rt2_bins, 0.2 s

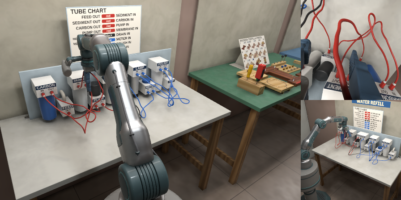R 704 55 238, 2 0 -100, -23 97 0, 90. Base. Camera -420 190 796, 80 -35 -49, -37 -93 6

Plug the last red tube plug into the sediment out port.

0 121 135 120 133 136 140 0 128 128 128
